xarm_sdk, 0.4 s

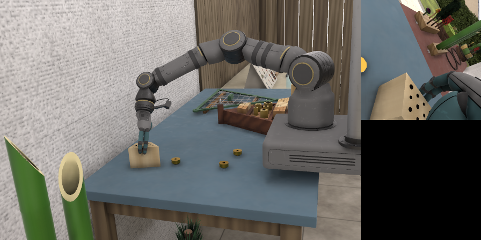R 568 119 64, 16 6 -98, -33 95 0, 61, tips 12 2 104, 20 76 105, 5 76 105. Base. Camera 19 1157 491, 36 -89 -28, -93 -35 -8
arm.set_servo_cartesian([568.0, 118.9, 64.1, 179.8, 10.0, -161.1])
arm.set_gripper_position(641)
arm.move_thumb(12.4, 2.4, 104.3)
arm.move_index(20.0, 75.9, 105.4)
arm.move_middle(5.2, 75.7, 105.3)
base.move(0.0, 0.0, 0.0)

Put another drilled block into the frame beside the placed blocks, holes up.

arm.set_servo_cartesian([568.1, 118.9, 64.2, 179.9, 10.0, -161.1])
arm.set_gripper_position(507)
arm.move_thumb(12.5, 10.1, 104.3)
arm.move_index(20.0, 69.2, 105.4)
arm.move_middle(5.2, 68.8, 105.3)
